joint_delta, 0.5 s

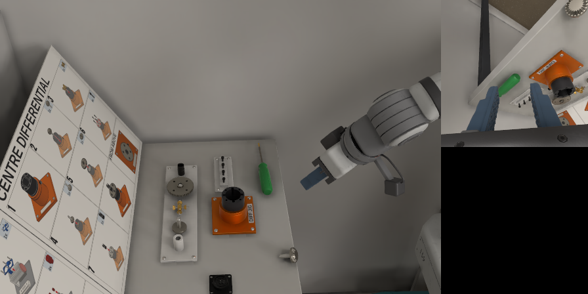R joints -10 -14 134 -35 43 -101, 430 -25 114, 42 -32 -85, 71 69 9, 37. Torso joints 250. Base. Camera 595 675 794, 1 -76 -65, -100 0 -2

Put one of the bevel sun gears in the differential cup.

R469526469551510855500 B500500500
